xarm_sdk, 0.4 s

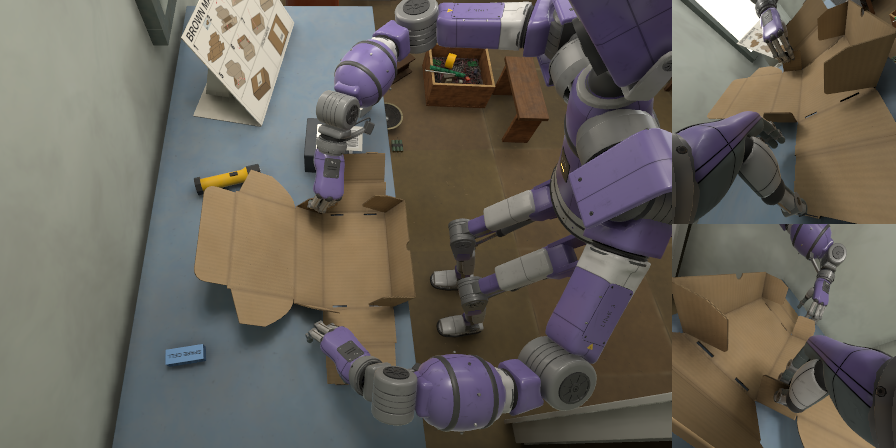R 560 23 70, 26 1 -97, -5 100 0, 0, tips 15 37 124, 21 49 125, 4 49 125, -13 48 121. L 542 361 44, 24 2 -97, -48 87 -10, 85, tips 15 3 124, 21 -96 125, 4 -97 125, -13 -98 122. Base. Camera 576 529 948, -4 -46 -89, -100 3 4
right.set_servo_cartesian([560.5, 23.0, 70.4, -179.8, 15.1, -176.8])
right.set_gripper_position(0)
right.move_thumb(15.1, 37.1, 123.9)
right.move_index(21.1, 49.4, 125.3)
right.move_middle(3.8, 49.3, 124.7)
right.move_ring(-12.8, 48.2, 121.3)
left.set_servo_cartesian([542.5, 360.8, 43.6, -173.8, 12.6, -149.6])
left.set_gripper_position(755)
left.move_thumb(15.5, 3.5, 124.1)
left.move_index(20.9, -96.5, 125.2)
left.move_middle(3.9, -97.1, 125.2)
left.move_ring(-12.7, -97.8, 121.5)
base.move(0.0, 0.0, 0.0)

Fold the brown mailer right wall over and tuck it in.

right.set_servo_cartesian([560.5, 23.0, 70.6, -179.8, 15.1, -176.9])
right.move_thumb(16.5, 63.3, 112.7)
right.move_index(18.7, 31.2, 116.6)
right.move_middle(4.3, 44.7, 122.3)
right.move_ring(-11.7, 45.2, 120.2)
left.set_servo_cartesian([537.8, 355.3, 46.4, -163.3, 20.9, -150.1])
left.set_gripper_position(758)
left.move_thumb(15.4, 3.7, 124.0)
left.move_index(20.6, -97.0, 124.9)
left.move_middle(3.7, -96.9, 124.9)
left.move_ring(-12.7, -97.6, 121.6)
base.move(0.0, 0.1, 0.0)
